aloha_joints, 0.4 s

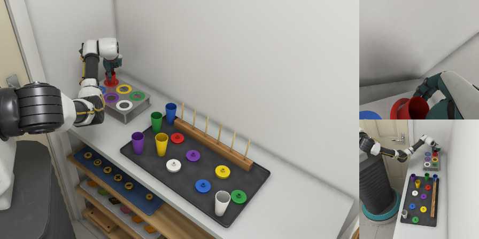R joints 42 15 65 11 -70 1, 640 -374 951, 0 0 -100, 99 -14 0, 38, tips 16 20 124, 24 72 125, 7 73 125, -10 43 56, -22 42 51. Torso joints 416. Base. Camera -614 -328 1815, 71 -21 -67, -25 -97 5
[0.726, 0.268, 1.132, 0.198, -1.216, 0.019, 0.39, 0.016, 0.020, 0.124, 0.024, 0.072, 0.125, 0.007, 0.073, 0.125, -0.010, 0.043, 0.056, -0.022, 0.042, 0.051, 0.416, 0.000, 0.000, 0.000]

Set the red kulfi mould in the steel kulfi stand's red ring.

[0.719, 0.265, 1.112, 0.196, -1.188, 0.017, 0.44, 0.016, 0.017, 0.124, 0.024, 0.075, 0.125, 0.007, 0.076, 0.125, -0.010, 0.043, 0.056, -0.021, 0.042, 0.051, 0.416, 0.000, 0.000, 0.000]
